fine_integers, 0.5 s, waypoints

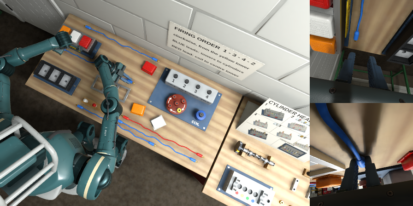R 540 -102 16, -5 -70 -71, 100 -8 1, 14. L 555 300 141, 4 51 -86, -100 8 1, 25. Base. Camera 275 -383 1236, 16 7 -99, 37 -93 -1
54005,-10183,1603,18466,16877,-7494,1431,55547,30023,14138,-18250,19891,5133,2506,0,0,0

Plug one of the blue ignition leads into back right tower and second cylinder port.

52439,-26693,8160,18877,17357,-7021,36,56058,15154,10066,-18249,19891,5177,2506,-9,-7,-1
